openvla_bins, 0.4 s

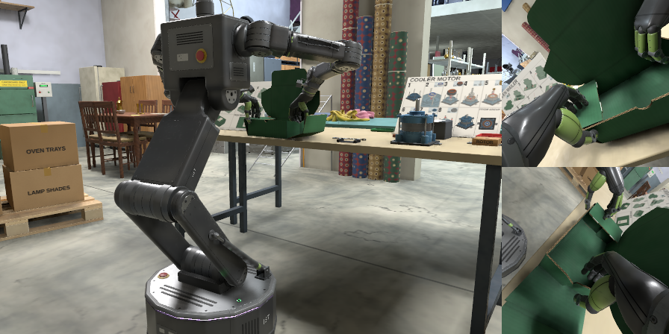R 221 -197 1744, 15 98 15, -72 0 70, 41, tips 15 18 124, 22 75 125, 3 72 125, -12 73 122, -27 76 110. L 13 -233 1846, 18 89 41, -58 44 -69, 53, tips 15 -13 124, 21 -80 125, 3 -81 123, -13 -77 121, -27 -78 110. Base. Camera 968, -1 -98 -18

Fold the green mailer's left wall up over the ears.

118 91 112 128 128 128 122 128 128 128 128 128 128 128 132 128 128 130 128 128 129 128 128 128 128 128 128 128 133 128 128 128 128 128 128 128 128 128 128 128 128 128 128 128 128 128 128
